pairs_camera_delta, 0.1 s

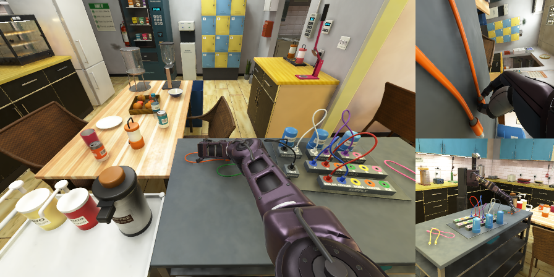R 94 77 849, 63 54 55, 2 -72 69, 1, tips 10 29 104, 15 50 105, 5 36 61, -8 34 54, -18 33 49. Base. Head -37 38. Camera 595, 0 -79 -62

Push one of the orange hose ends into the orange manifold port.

position x=+0 y=+1 z=+0 rotation rx=-0.1 ry=-0.1 rz=+0.0 grip=-1 thumb thumb_x=+4 thumb_y=+19 thumb_z=-7 index index_x=+2 index_y=-19 index_z=-8 middle middle_x=+0 middle_y=+0 middle_z=-3 ring ring_x=+0 ring_y=+0 ring_z=-2 little little_x=+0 little_y=+0 little_z=-2 | base forward=+0 left=+0 turn_left=+0.0 | head pan=-0.1 tilt=+0.0
